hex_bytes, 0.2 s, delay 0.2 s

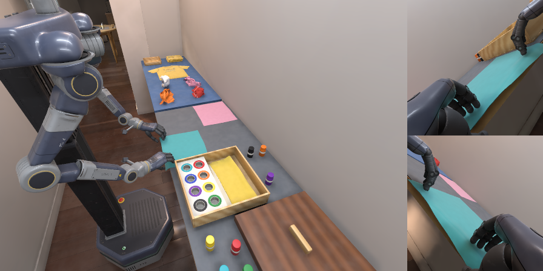R -205 746 692, 35 85 39, 56 -53 64, 38, tips 15 20 124, 21 73 125, 4 73 125, -13 74 122, -28 76 109. L -275 746 893, 52 85 -10, -84 52 16, 38, tips 15 -20 125, 21 -73 126, 4 -73 125, -12 -74 122, -28 -75 109. Base. Camera 750, 0 63 78, 100 1 0

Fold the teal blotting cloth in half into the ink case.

7F87F88166EA80280499A8008008008008008008008008008008008008008008007F080981C9097F580899B800800800800800800800800800800800800800800800800800800
